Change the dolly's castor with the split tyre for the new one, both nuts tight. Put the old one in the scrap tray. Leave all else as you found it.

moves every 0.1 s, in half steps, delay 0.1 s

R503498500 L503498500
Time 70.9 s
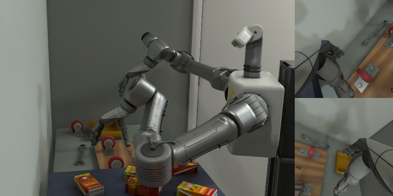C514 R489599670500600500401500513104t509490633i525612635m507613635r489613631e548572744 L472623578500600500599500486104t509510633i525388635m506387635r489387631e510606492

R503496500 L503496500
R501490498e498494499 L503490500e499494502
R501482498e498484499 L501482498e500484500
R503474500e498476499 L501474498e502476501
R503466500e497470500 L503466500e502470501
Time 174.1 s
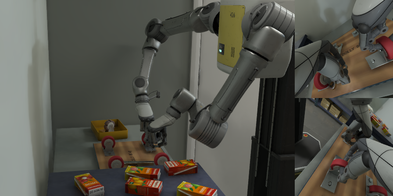C514 R505643650500600500522500402006t517535622i519566624m507548568r489547560e516532730 L514644620500600500593500536004t517464622i519435624m507451568r489454560e554597542

R501506498 Lt499493498
R501504498 Lt499492498
Lt499492498
Lt499492497
Lt499493497
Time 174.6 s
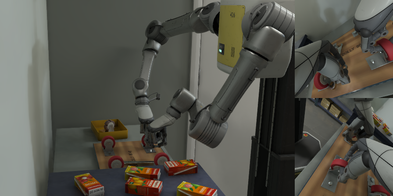C514 R505644650500600500522500402006t517535622i519566623m507548568r489547560e516533730 L514644620500600500593500536004t517464622i518435624m507451568r489454560e554597542

Lt499493497
Rt501508498i501493497 Lt499493498
Rt500502499i500498499 Lt499493498
Rt500499500i500501500 Lt499493498
Lt499493498
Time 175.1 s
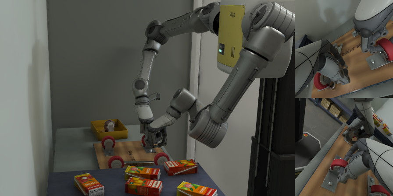C514 R505644650500600500522500402007t517534622i518567623m507548568r489547560e516533730 L514644620500600500593500536004t517464622i519435624m507451568r489454560e554597542

Rt500499500i500501500 Lt499493498
Ri500501500 Lt499493498
Rt500497500i500504500 Lt499492498
Rt499493500i499508500m500499504r500498504 Lt499492497
Ri499507500m500498507r500499506 Lt499492497
Rt499496500i499504500m500499509r500499506 Lt499493497
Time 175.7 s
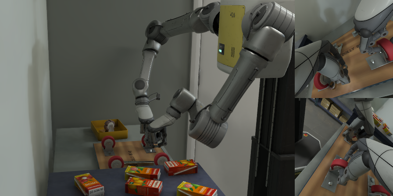C514 R505644650500600500522500402017t516528622i518574624m507547571r489545564e516533730 L514644620500600500593500536004t517463622i518435624m507451568r489454560e554597542

Rt500499500m500500507r500499506 Lt499493498
Rm500501505r500498505 Lt499493498
L503498500t499493498
R501490498 L501498506503506503500t499493498
R503480500m500500501r500500501 L497500516507516504500t499493498
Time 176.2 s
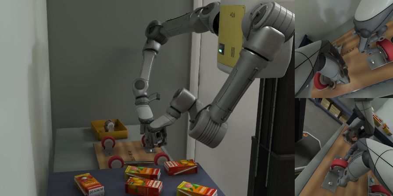C514 R505644650500600500522500402018t516527622i517575624m507547579r489543571e516533730 L513644621499600501594500534004t517464622i519435624m507451568r489454560e554597542

R502470501500506500500 L491502529513530506500t499493498e478480479
R499466507497514500500 L488504539519542508500t499493498e470474470
R496468520497526500500 L487506544522548508500t499492498e465474464
R496476530497538500500t500502500i500498500 L487510547523550506500t499492497e466478466
R495486537497548500500t500501500i500499500 L486514545523546503500t499492497e467478470
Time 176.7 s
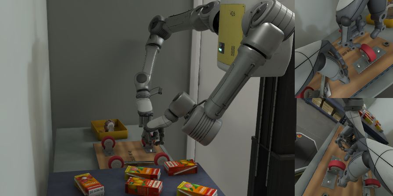C514 R504637653500600499507499400018t516527622i517575624m507547580r489544571e520527734 L510645631497599515600503502004t517464622i519435624m507451568r489454560e548592537

R494498542497554500500t500504499i500496499m500500499r500500499 L488518537520538501500t499493497e474480478
R494508542496556502500t500502500i500498500m499500500r499500500 L492516522514526501500t499493498
R494516542497556503500t500502500r499500500 L497510510510514500500t499493498
R494530542497554503500t500506499i501494498m500500498r500500498 L500504503506506499500t499493498
R493544536497548503500t500501500i500498500m500500501r501500500 Lt499493498
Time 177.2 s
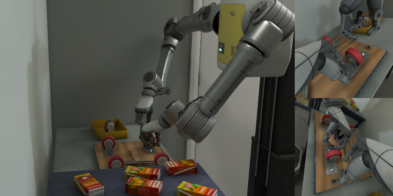C514 R501640665499600496454496411012t516531622i518571623m506547579r489544571e543532745 L508649639501596528597505477004t517464622i519435624m507451568r489454560e543588532

R497554529499538504500t500503499i500496499m501500500 Lt499493498
R498554522500528503500t500498501i500502501m500500502 Lt499493498
R500540510500516503500r500500501 Lt499493498
R502524501 Lt499493497
R501508498502502501500 Lt499492497
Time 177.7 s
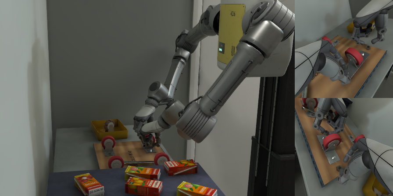C514 R500651671496600496436494423011t516531622i518571623m507547580r490543571e556546745 L508649639502596528597505477004t517464622i519435624m507451568r489454560e543588532

Lt499493498
Lt499493498
Lt499493498
R503500500 Lt499493498
R501504498500502500500 Lt499493498
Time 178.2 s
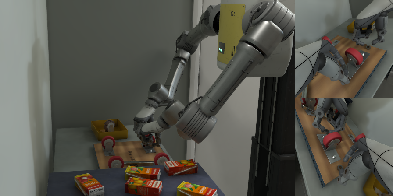C514 R500652671496600496436495424012t516531622i518571623m507547580r490543571e555546745 L508650639502596528597505477004t517464622i519435624m507451568r489454560e543588532

R501506498 Lt499493498
R501510498500504500500 Lt499493498
R503514497500504500500 Lt499493498
R503514497 Lt499492497
R501510498 Lt499492497
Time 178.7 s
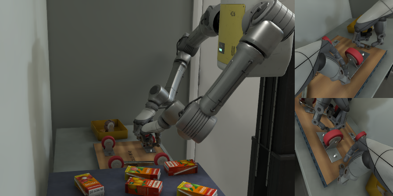C514 R500655670497600496434495425012t516531622i518571623m507547580r490543571e556549744 L508650639502596528597505477004t517464622i519435624m507451568r489454560e543588532

R501506498 Lt499492497
R501502498 Lt499493498
Lt499493498
Rt501504500i500497500 Lt499493498
Ri500496500 Lt499493498
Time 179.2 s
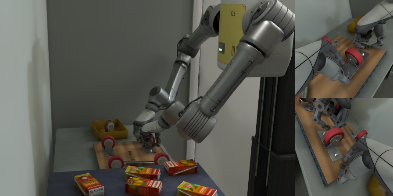C514 R500656670497600496434495425012t516531622i518571623m507547580r490543571e557551743 L508649639502596528597505477004t517464622i519435624m507451568r489454560e543588532

Ri500496500 Lt499493498
Rt500504500i500496500 Lt499493498
Rt501504500i501496500 Lt499493498
Ri501496500 Lt499493498
Rt500501500i500499500 Lt499493498
Rt500503499i500496498m500500498r500500498 Lt499492497
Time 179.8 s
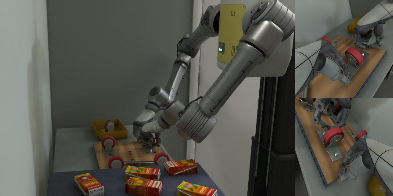C514 R500656670497600496434495425004t517536622i519566624m507547580r490543571e557551743 L508649639502596528597505477004t517464622i519435624m507451568r489454560e543588532

Rt501506498i501494497m500500496r500500497 Lt499492497
Rt500507498i501493497r500500497 Lt499492497
Rt500508498i501493497m500500497r500500497 Lt499493498
Rt501507498m500500497r500500497 Lt499493498
Rt500507498m500500497r500500497 Lt499493498
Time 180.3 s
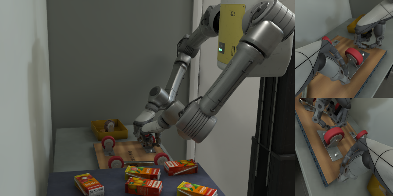C514 R500656670497600496434495425003t517536622i519565623m507547576r490544568e557551743 L508649639502596528597505477004t517464622i519435624m507451568r489454560e543588532

Rt500507498m500500497r500500497 Lt499493498
Rt500507498m500500497r500501497 Lt499493498
R501496498 L501502498t499493498
R501494498t500507498m500500497r500501497 L503506500t499493498
R504488493500502500500 L503510500t499493498
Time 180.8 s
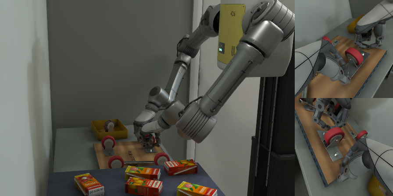C514 R500656670497600496434495425003t517536622i519565623m507547572r490544563e557551743 L508650639502596528597505477004t517464622i519435624m507451568r489454560e543588532

R506482487500504500500t500507498m500501497r500501498 L503516500498502499500t499493498
R510478475500506500500e482488500 L503516500t499492497
R513480462500508500500e476492498 L501512498t499492497
R513488462502510501500t500507498m500501499r499501499e479504493 L503508497t499492497
R511500468500508500500e489512491 L503504497t499493498
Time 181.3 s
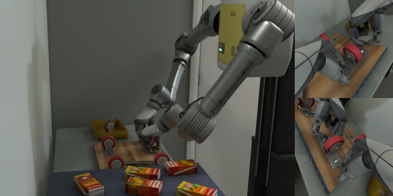C514 R501652664496600496430495429004t517536622i519565623m507548568r489546561e552549743 L508654639503596528597504476004t517464622i519435623m507451568r489454560e544590533

R508506481 L503502500t499493498
R505510491 Lt499493498
R503508497 Lt499493498
R501504498 Lt499493498
Lt499493498
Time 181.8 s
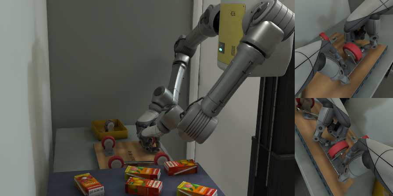C514 R502654661497600496428495431004t517536622i519565623m507549568r489546560e552551742 L508655639502596528597505476004t517464622i519435623m507451568r489454560e544589533

R504500498 Lt499493498
Lt499493498
Lt499493498
Rt500506498i501494498 Lt499493498i501506497
Rt500503499i500497499 Lt500497499i501503499
Rt500499500i500501500 Lt500501500i500500501
Li500499500
Rt500499500 Lt500501500
R501500498t500499500i500501500 Lt500501500i500499499
Rt500498500i500502500 Lt500502500i500498500
Rt499497500i499503500 Lt499504500i499496500
Ri500502500m500500501r500500501 Lt499503500i499497500
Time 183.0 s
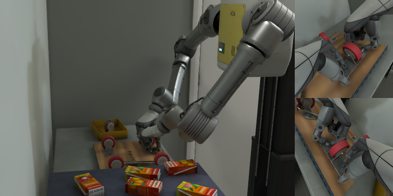C514 R503654661497600496428495431008t517534622i518567623m507549568r489546560e553552742 L508655639502596528597505476008t517466622i519433623m507451568r489454560e544590533

Rm500499506r500498505 Lm500501505r500502504
Ri500501500r501497507 Lm500502508r500501506
R502498501498506499500m500500506r501497507 L501496496500494500500m500502508r500501506
R500498503495512493500m500500506r500499506 L502496494500484500500m500500506r500501506
R499496504490518490500m500499506r500500504 L503496490500474497500m500500505r500501505e520516514
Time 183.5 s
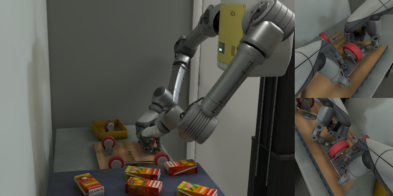C514 R502654661498600495426495433011t517532622i518570623m507548574r489543567e553552742 L508655639502596528598504479011t517469622i518430623m507454576r489455566e546591534

R496496507486524486500m500499505 L503496487499466494500m500500502r500501504e523518519
R498498509483528483500m500500502 L503494487499468494500m500500502e523516519
R497498510483530483500m500500501r500500501 L505496491498474496500e522514518
R498498509485526487500 L512496495498484499500t500498500i500501500e515510513
R501498506488520490500 L521498499t500500501i500500501
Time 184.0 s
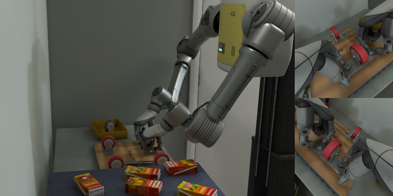C514 R502654663509598480412499453011t517532622i518570623m507547580r489543571e558553743 L508654637499596528600500505011t517469622i518430623m507453579r489456571e552595537

R493498499494512495500t500501500i500498500 L514500514t500499500i500501500
R485498493t500500501i500500501 L501500537
R495500478t500501500i500499500 L483498536
R517500464 L472498518i501504499
R531498469499500502500 L479498485e485490490
